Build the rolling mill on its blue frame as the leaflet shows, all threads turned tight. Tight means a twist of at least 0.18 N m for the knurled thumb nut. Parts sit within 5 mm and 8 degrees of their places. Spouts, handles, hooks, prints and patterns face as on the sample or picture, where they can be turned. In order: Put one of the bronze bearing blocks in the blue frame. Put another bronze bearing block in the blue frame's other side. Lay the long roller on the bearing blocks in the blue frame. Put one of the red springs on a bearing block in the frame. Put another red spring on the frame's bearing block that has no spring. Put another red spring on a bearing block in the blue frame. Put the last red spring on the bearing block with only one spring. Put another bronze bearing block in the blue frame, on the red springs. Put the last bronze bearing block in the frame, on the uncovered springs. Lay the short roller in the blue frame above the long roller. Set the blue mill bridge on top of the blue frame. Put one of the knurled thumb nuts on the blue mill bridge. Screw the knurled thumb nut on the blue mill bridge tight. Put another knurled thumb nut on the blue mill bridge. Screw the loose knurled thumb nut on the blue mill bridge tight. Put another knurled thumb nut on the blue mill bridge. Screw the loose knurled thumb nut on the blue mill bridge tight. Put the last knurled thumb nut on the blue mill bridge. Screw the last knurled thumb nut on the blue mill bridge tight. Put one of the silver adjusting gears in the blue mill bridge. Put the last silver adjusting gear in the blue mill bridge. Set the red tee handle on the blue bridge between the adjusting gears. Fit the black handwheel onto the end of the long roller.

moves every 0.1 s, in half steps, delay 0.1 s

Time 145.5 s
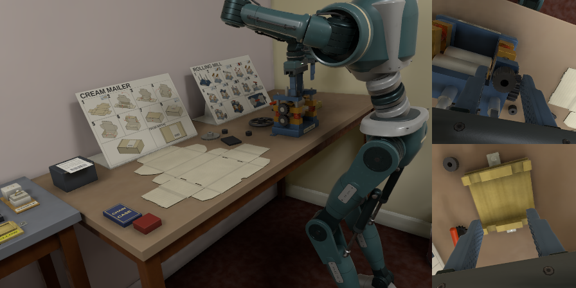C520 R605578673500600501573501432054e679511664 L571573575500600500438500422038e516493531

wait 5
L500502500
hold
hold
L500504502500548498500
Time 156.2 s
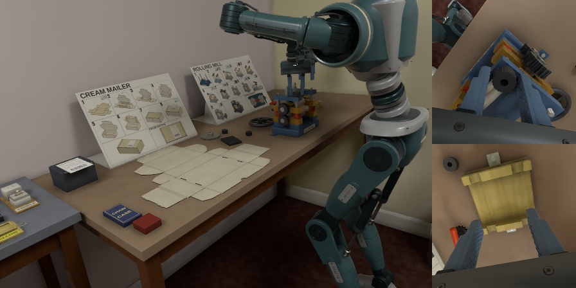C520 R605578673500600501573501432054e679511664 L571573575500600500401500514033e515497531

L500500500500376502500e506484501
L500500500498376502500
L500500500498376500500
L500500500500378502500
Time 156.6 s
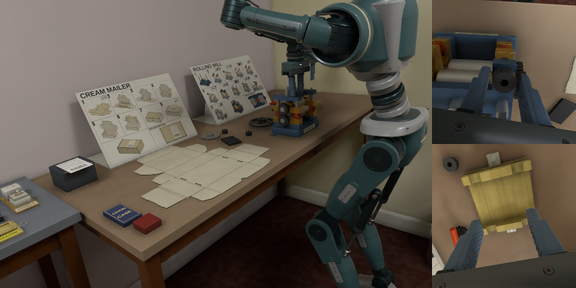C520 R605578673500600501573501432054e679512664 L571573575500600500427500431033e516494531

L500500500500394502467e507484503
L500500500500478500500
L500500500500566498500
L500500500500612498500
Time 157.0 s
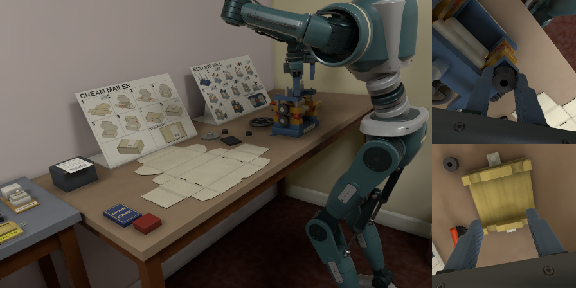C520 R605578673500600501573501432054e679511664 L571573575500600500472500404026e516493531

L500500500502622498500e495512497
L500500500500624498500
L500500502499624496500
L500500502499622496500e496514499
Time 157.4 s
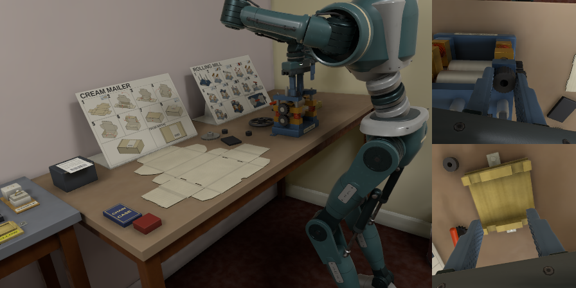C520 R605578673500600501573501432054e679511664 L571573575499600500408499462025e516496531

L500500502499622496500
L500500502499622496500
L500500502499622496500e495514497
L502500500499624494500
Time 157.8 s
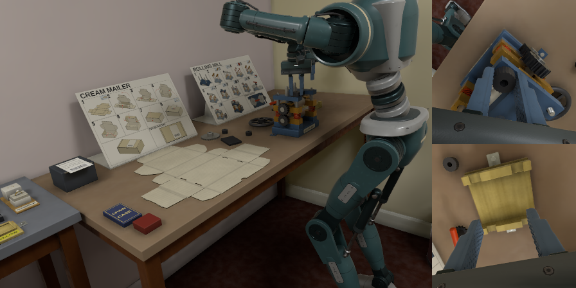C520 R605578673500600501573501432054e679511664 L571573575498600500407498538025e515498531

L502500500497624494500
L502500500497624494500e495508495
L502500500497622494500
L502500500497622496500
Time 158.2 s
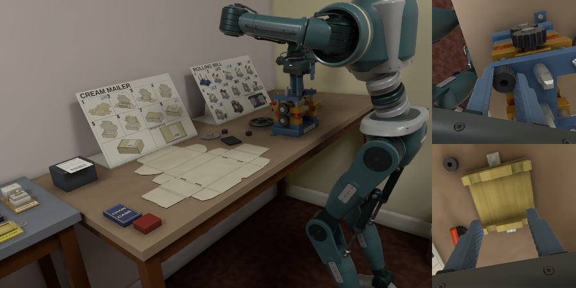C520 R605578673500600501573501432054e679512664 L571573575499600501483499599025e514500530

L502500500495624497500
L502500500495622497500e498508502
L502500500495622497500
L500500500498622498500
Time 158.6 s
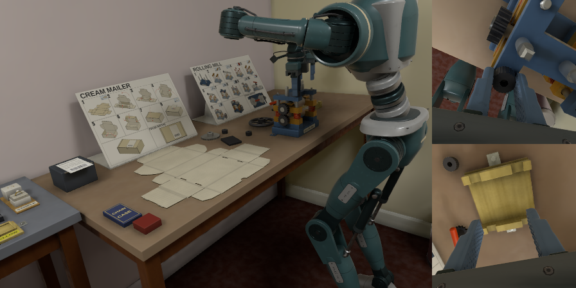C520 R605578673500600501573501432054e679511664 L571573575500600501558499581025e514502530

L500500500498622498500e500508502
L500500500498622498500
L500500500498624498500
L500500500498624498500e501506504
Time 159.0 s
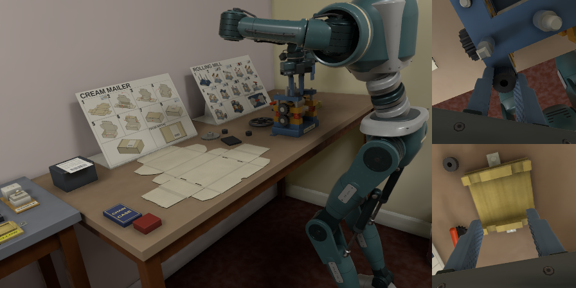C520 R605578673500600501573501432054e679512664 L571573575500600501600500506025e513503530

L500500500498614498500
L500500500498572498500
L500500500498528498500
hold
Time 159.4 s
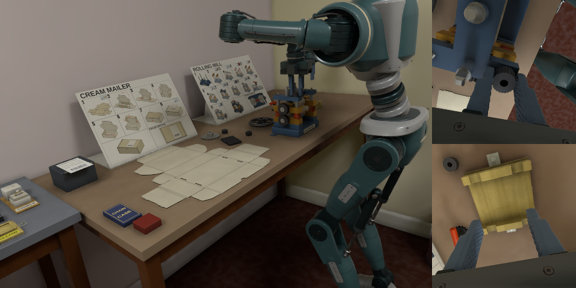C520 R605578673500600501573501432054e679511664 L571574575500600500577501436025e513505530

hold
L500500500498450500510
L500500500498400500508e502492502
L500500500498378500500
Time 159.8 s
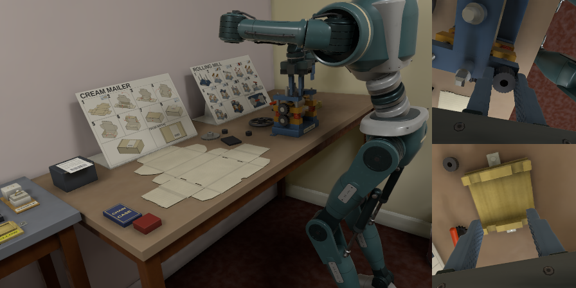C520 R605578673500600501573501432054e679511664 L571574575500600500583501444027e513505530

L502500500498376500500
L502500500498376500500e502490502
L500500500498378500500
L500500500500378500500
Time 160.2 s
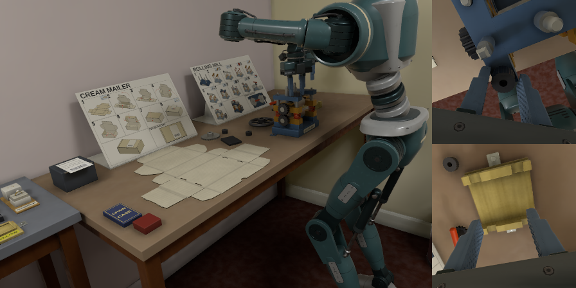C520 R605578673500600501573501432054e679512664 L571574575500600499591500540033e514502530

L500500500500376502500
L500500500498378502500e502488502
L500498500498378500500
L500498500500378500500
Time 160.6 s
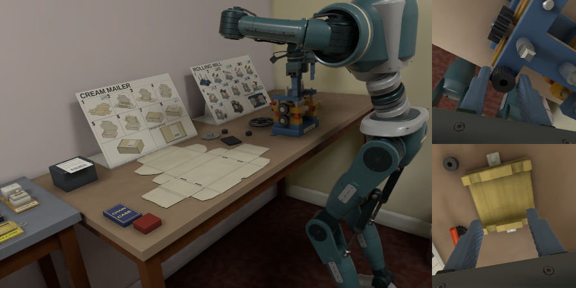C520 R605578673500600501573501432054e679512664 L571574575500600499525501597033e514501530

L500500500500376502500e502488500
L500500500498376502500
L500500500498378502500
L500500500500378502500e504488501
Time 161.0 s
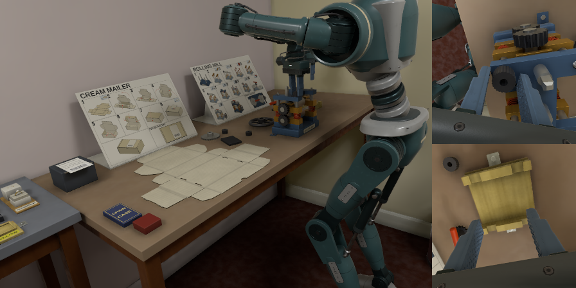C520 R605578673500600501573501432054e679511664 L571573575500600499440501580033e514499530

L500500500500378502500
L500500500500376500500
L500500500500376500500e504488499
L500500500498376502500
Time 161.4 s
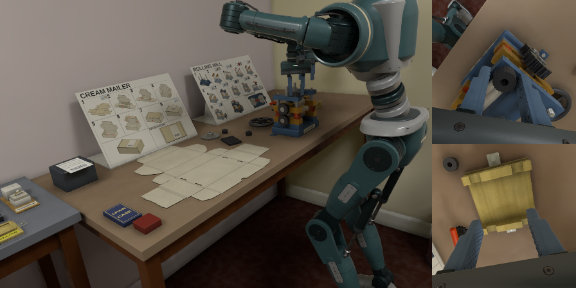C520 R605578673500600501573501432054e679511664 L571573575500600500401500514033e515497530

L500498500498378502500
L500500500498378502500e504486501
L500500500500378500500
L500500500500376502500
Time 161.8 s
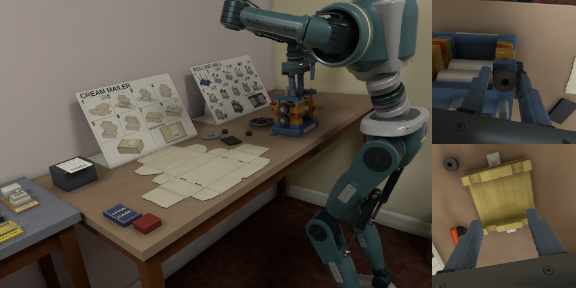C520 R605578673500600501573501432054e679512664 L571573575500600500435500424033e516494531

L500500500498392502467
L500500500500476500500e502490500
L500500500500568498500
L500500500502614498500
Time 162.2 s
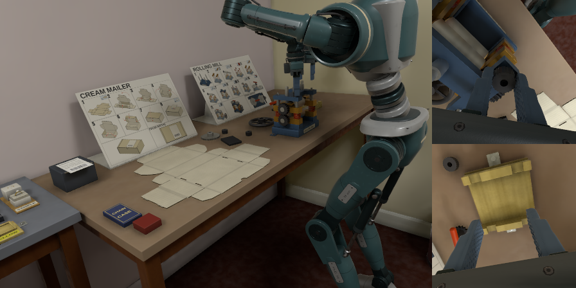C520 R605578673500600501573501432054e679511664 L571573575500600500472500404026e517493531

L500500502502624498500
L500500502502622498500
L500500502501622496500e495510495
L500500502501622496500
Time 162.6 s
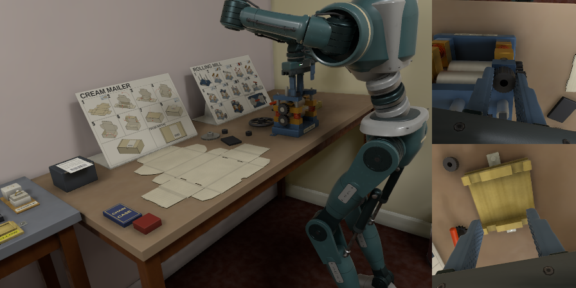C520 R605578673500600501573501432054e679511664 L571573575499600500413499451025e516495531

L500500502501622496500
L500500502499624496500
L500500502499624494500e495512495
L502500502499622494500
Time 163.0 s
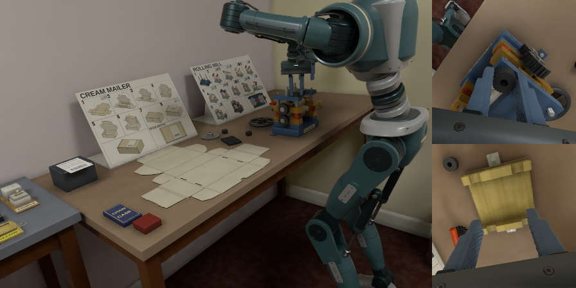C520 R605578673500600501573501432054e679512664 L571573575498600500412498548025e515498531

L502500502497624494500
L502500502497624494500
L502500502497622494500e495510497
L502500502497622494500
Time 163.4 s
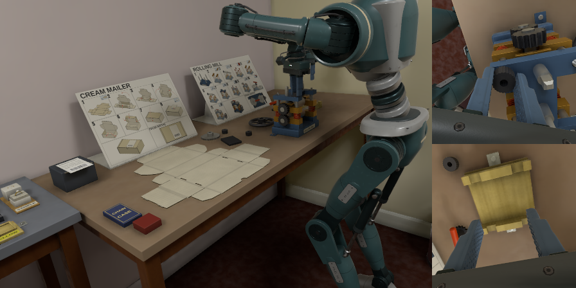C520 R605578673500600501573501432054e679511664 L571573575499600501483499599025e514500530

L502500500497622496500
L502500500495624497500
L502500500495624497500e501508504
L502500500498622498500
